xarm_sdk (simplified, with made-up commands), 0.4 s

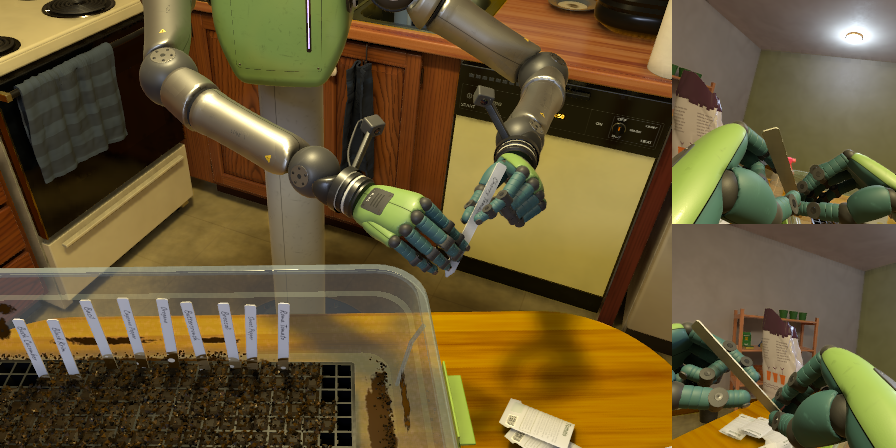R 654 340 240, 11 80 -59, 73 34 60, 0, tips 15 39 124, 21 51 126, 4 50 125, -13 47 122, -28 49 109. L 619 365 267, 70 -62 -35, -70 -48 -53, 3, tips 16 -34 123, 16 -61 125, 6 -44 65, -10 -42 58, -22 -41 53. Camera 1277 255 752, -78 -9 -61, -12 99 0
right.set_servo_cartesian([653.7, 340.4, 240.2, 134.5, -33.1, 144.2])
right.set_gripper_position(0)
right.move_thumb(15.3, 38.7, 124.5)
right.move_index(20.7, 51.4, 125.9)
right.move_middle(3.6, 50.4, 125.0)
right.move_ring(-13.1, 47.3, 121.9)
right.move_little(-27.5, 48.6, 109.5)
left.set_servo_cartesian([619.2, 364.7, 266.7, -123.8, -50.7, -104.4])
left.set_gripper_position(31)
left.move_thumb(15.6, -34.1, 123.5)
left.move_index(16.0, -60.8, 124.9)
left.move_middle(6.4, -44.3, 65.4)
left.move_ring(-9.7, -41.9, 58.2)
left.move_little(-21.9, -40.8, 52.7)

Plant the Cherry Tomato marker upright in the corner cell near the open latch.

right.set_servo_cartesian([653.7, 340.4, 240.3, 134.5, -33.1, 144.2])
right.move_thumb(16.2, 51.8, 119.5)
right.move_index(20.2, 44.0, 123.2)
right.move_middle(3.7, 49.4, 124.1)
right.move_ring(-12.3, 45.6, 120.3)
right.move_little(-27.6, 48.6, 109.5)
left.set_servo_cartesian([625.3, 363.4, 268.0, -130.2, -51.4, -100.9])
left.set_gripper_position(0)
left.move_thumb(15.4, -36.9, 124.0)
left.move_index(15.8, -58.4, 124.9)
left.move_middle(6.5, -43.8, 74.0)
left.move_ring(-9.8, -40.5, 66.2)
left.move_little(-20.7, -39.3, 59.5)
